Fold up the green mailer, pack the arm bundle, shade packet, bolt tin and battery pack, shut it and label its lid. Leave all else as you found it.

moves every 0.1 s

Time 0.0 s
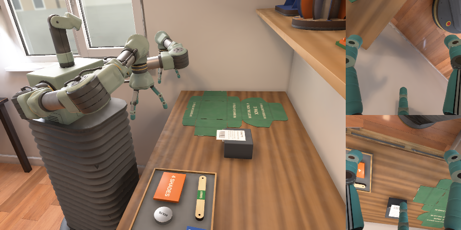C527 R467602470500600500546500589142t500418647i571541647m429541647e438559409 L483621621500600500454500411142t500582647i571459647m429459647e504576556

R498499500 L499498500
hold
hold
L498499499
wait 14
Rt500501500i499500500m501500500 L500498498t500499500i499501500m501501500
Rt500509500i492496500m508496500 L504496490t500491500i492505500m508505500
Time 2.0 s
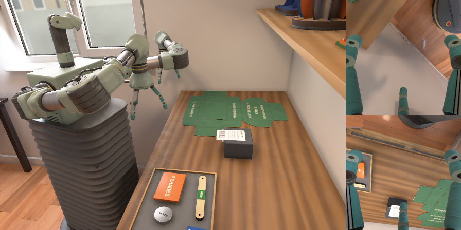C527 R467602470500600500546500589142t500418647i571541647m429541647e438559409 L483621620500600500454500411142t500582647i571459647m429459647e504576556

Rt500512500i490494500m510494500 L510494478t500488500i490506500m510506500
R499499499t500511500i491494500m509494500 L517492465t500489500i490506500m510506500
Rt500508499i491495499m509495499 L522490456t500492500i491505500m510505500
Rt500506500i491495500m509495500 L525489451t500494500i490505500m510505500
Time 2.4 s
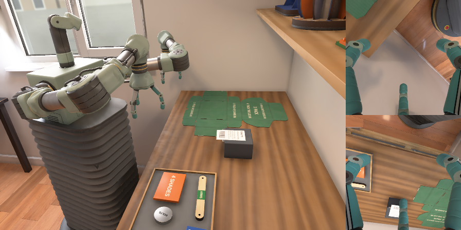C527 R467602470500600500546500589120t500432647i559534647m441534647e438559409 L489619610500600500454500411120t500569647i559466647m441466647e504576544

Rt500505500i491495500m509495500 L526488449t500495500i490505500m510505500
Rt500506500i490494500m510494500 L526488448t500495500i490505500m509506500
Rt500507500i490494500m510494500 L526488449t500493500i490506500m510506500
Rt500508500i490494500m510494500 L526489449t500492500i492505500m508505500
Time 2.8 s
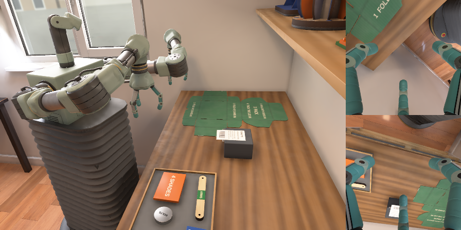C527 R467602470500600500546500589098t500439647i547527647m453527647e438559409 L499615592500600500454500411098t500562647i547472647m453473647e500576525

Rt500508500i490494499m510494499 L525489452t500492500i496503500m504502500
Rt500508500i490494495m510494495 L521491458t500492500i497502500m503502500
Rt500508500i490494491m510494491 L516492466t500492500
Rt500508500i488493487m512493487 L509495479t500496500i490506499m511506499
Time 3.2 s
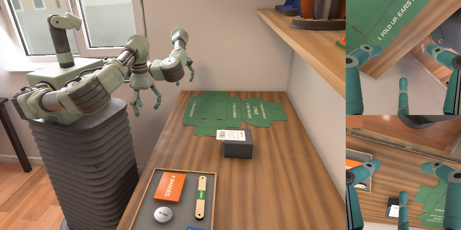C527 R467602470500600500546500589072t500449647i535520642m465520642e438559409 L508613576500600500454500411083t500552647i542475647m458476647e495577512

Rt500511495i490494490m510494490 Lt500500499i499501500m501500500
Rt500512492i491495494m509495494 L500498498t500496499i495503499m504502499
Rt500512489i497499498m503499498 Lt500498500i504498500m496498500
Rt500513490i495497500m505497500 Li503498500
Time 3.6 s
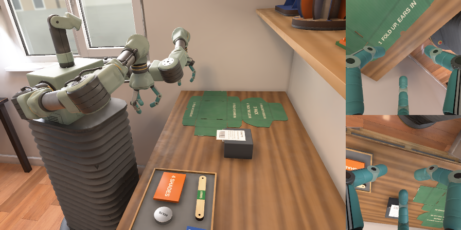C527 R467602470500600500546500589046t500463639i524514633m476514633e438559409 L509612574500600500454500411074t500548646i538478646m462478646e494577510

Rt500510493i497498500m503498500
Rt500507497 Lm498499500
R498498499t500505499 L498498500
R497498499t500497502i494497497m506497497 L497497500
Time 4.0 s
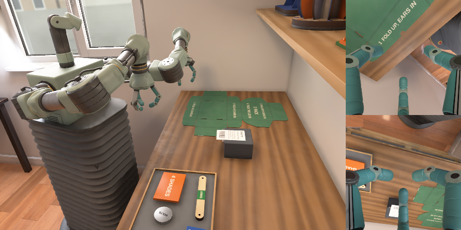C527 R467602470500600500546500589034t500474633i521512633m479512633e438559409 L509612574500600500454500411079t500548647i541476647m459476646e494577510

Rt500493502i499500500m501500500
R497498499t500502499
hold
hold
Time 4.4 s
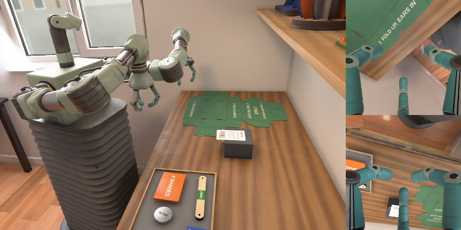C527 R467602470500600500546500589032t500473633i520512632m480512632e438559408 L509612574500600500454500411079t500548647i541476647m459476646e494576510

Ri501500500m499500500
Rt500501500 L499498500
L497495503501500500500
L494490508502499500500
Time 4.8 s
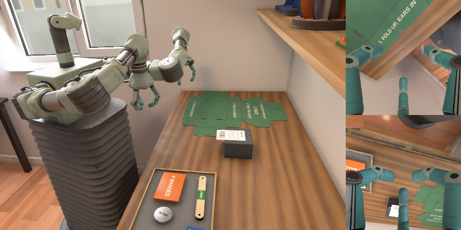C527 R467602470500600500546500589032t500476632i521512633m479512633e438559408 L509611574500600500454500411079t500548647i541476647m459476646e494576510

L490484516504498501500
L486477523506497502500e506494513
L480470529508496503500e508495517
L474464534510494504500e510496523
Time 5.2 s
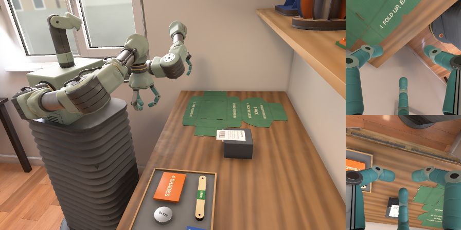C527 R467602470500600500546500589032t500476632i521512633m479512633e438559408 L503603583497600508458506409079t500548647i541476647m459476646e496573515

L468458537511492506500e511494528
L460453538512490507500e511492532
L453448536512489509500e511492535
L445444532512486510500e510490539
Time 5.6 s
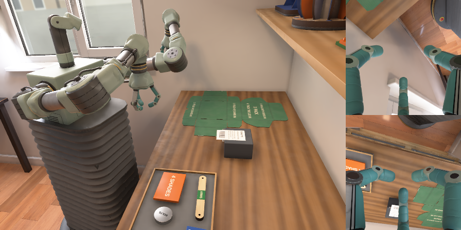C527 R467602470500600500546500589032t500476632i521512633m479512633e438559408 L488586597485597521468516406079t500548647i541476647m459476646e500570527

L439442526512484511500e509490542
L434441518511481512500e508492545
L431442508510479514500e506493547
L431444497509477514500e503492548
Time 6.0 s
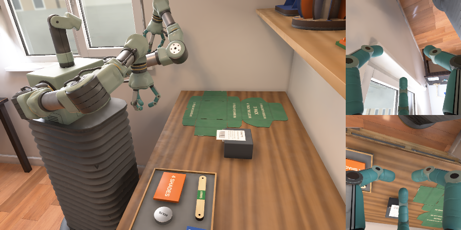C527 R467602470500600500546500589032t500476632i521512633m479512633e438559408 L464565603465589528488525404079t500548647i541476647m459476646e502565543

L434447486507475514500e501493549
L439451475505473514500e499495549
L447457465503471513500e496495550
L457463458502470511500e494498550
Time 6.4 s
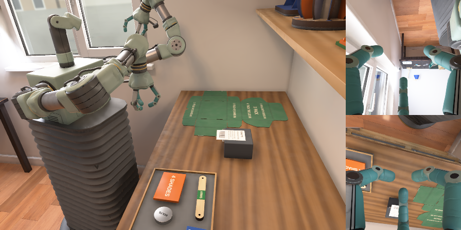C527 R467602470500600500546500589032t500476632i521512633m479512633e438559408 L443547593443581517516531406079t500548647i541476647m459476646e501562562

L468469453501470510500e492499548
L479476451500470509500e491502545
L489482451499470507500e489502543
L499488453499471505500e488503541
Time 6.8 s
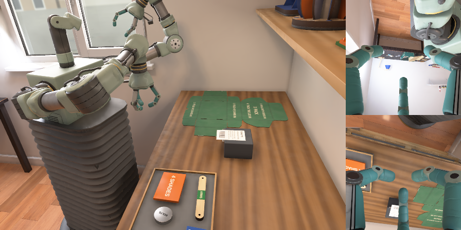C527 R467602470500600500546500589032t500476632i521512633m479512633e438559408 L437539574433574494546535418079t500548647i541476647m459476646e497561579

L507493458499473504500e487504539
L512498463500475503500e488505533
L516501469500478502500e488505530
L518503475500480501500e489505525
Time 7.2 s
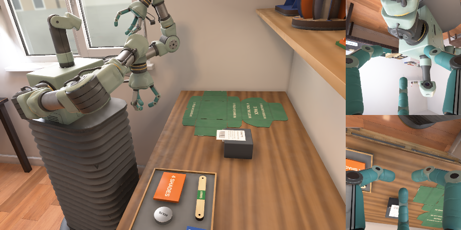C527 R467602470500600500546500589032t500476632i521512633m479512633e438559408 L442539561435572475566537435079t500548647i541476647m459476646e492562592

L517504480500483500500e489505523
L515505485500486500500e491505518
L512504490501490500500e493504514
L508503493501493500500e495503510
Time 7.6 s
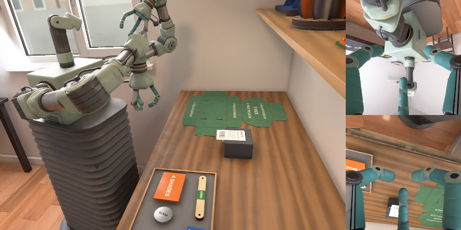C527 R467602470500600500546500589032t500476632i521512633m479512633e438559408 L449540556440572465576538447079t500548647i541476647m459476646e489563599

L503501496
L500500498500498499500
L498499499
hold
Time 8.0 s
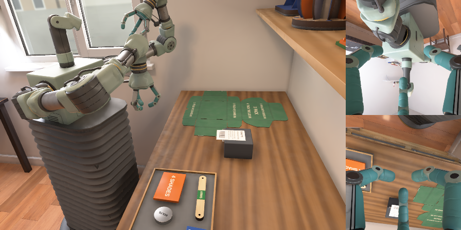C527 R467602470500600500546500589032t500476632i521512633m479512633e438559408 L450541556441572463578537449079t500548647i541476647m459476646e488563601

hold
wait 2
L497499498
hold
hold
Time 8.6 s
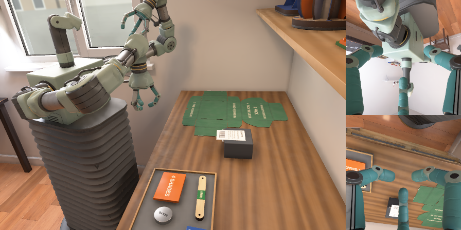C527 R467602470500600500546500589032t500476632i521512633m479512633e438559408 L450541555441572463578537449079t500548647i541476647m459476646e488563601

L497499499
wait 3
L499499497
L502499492
L506498485499500501500e503499495
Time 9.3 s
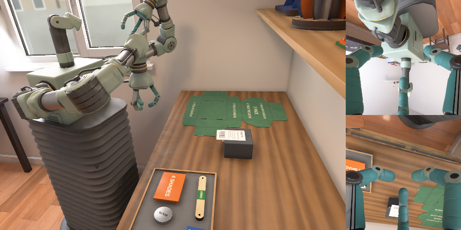C527 R467602470500600500546500589032t500476632i521512633m479512633e438559408 L450541554441572463578537449079t500548647i541476647m459476646e488563600

L510499478e503498494
L514499471e504496491
L518501465e506495487
L521503459499499500500e507495485
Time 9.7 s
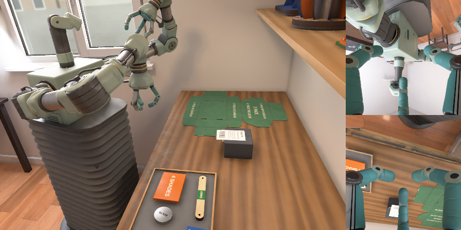C527 R467602470500600500546500589032t500476632i521512633m479512633e438559408 L457541543440571463577538449079t500548647i541476647m459476646e490562597

L525507454e507494484
L529512449500498498500e507493482
L532518446501498497500e507492480
L534523444501497495500e506491480
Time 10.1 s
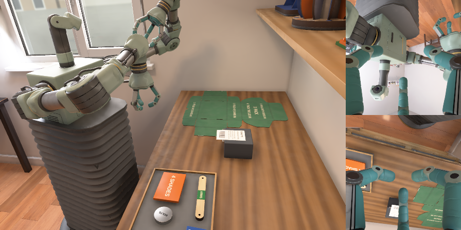C527 R467602470500600500546500589032t500476632i521512633m479512633e438559408 L469547525442572462579537450079t500548647i541476647m459476646e492559590

L536529444502497493500e506490478
L539535446503497491500e505488477
L541541450505497490500e505489476
L542546455506497488500e504490476
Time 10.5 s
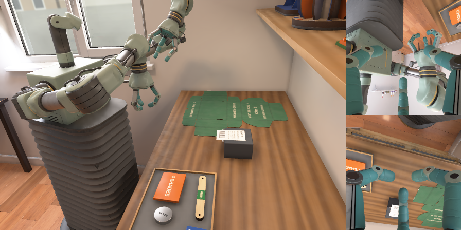C527 R467602470500600500546500589032t500476632i521512633m479512633e438559408 L484560506451580464584531455079t500548647i541476647m459476646e494555582

L544549461506497487500e504490476
L545551469507498485500e503490477
L546550477508499484500e502489477
L545549485510500483500e501489477
